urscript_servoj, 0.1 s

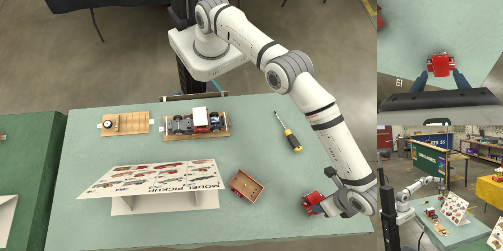R joints 0 72 38 0 70 2, 815 -6 79, 1 0 -100, 4 100 0, 64. Torso joints 531. Base. Camera 658 -393 892, -37 14 -92, 48 88 -6
servoj([0.0084, 1.2504, 0.6636, 0.0021, 1.2196, 0.0341])
rq_move(107)
set_torso([0.531])
set_base([0.000, 0.000, 0.0000])

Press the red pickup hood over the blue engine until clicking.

servoj([0.0040, 1.2604, 0.7105, 0.0023, 1.1638, 0.0380])
